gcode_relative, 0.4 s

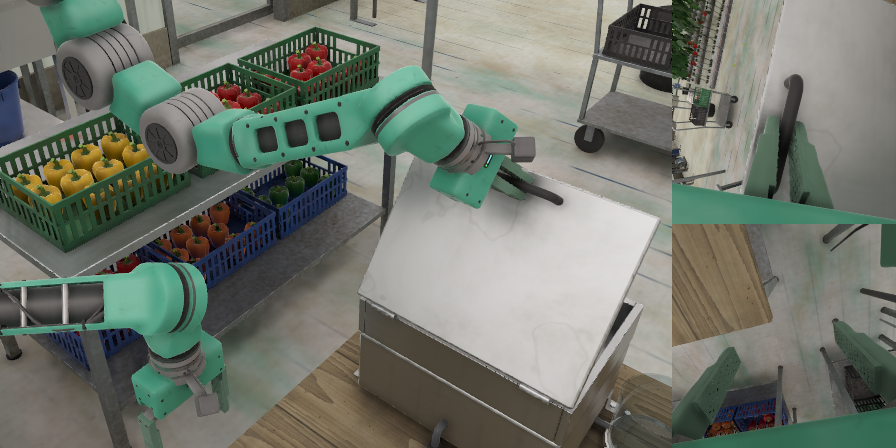R 400 48 973, 0 0 -100, 0 -100 0, 104. L 651 446 1272, 35 70 -62, 0 -66 -75, 12. Base. Camera 932 -290 1759, -51 63 -59, 77 63 0

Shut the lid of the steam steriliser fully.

T2 G91 G1 X0.5 Y68.2 Z-59.4 A-12.1 B-0.1 C0.1 S1.0
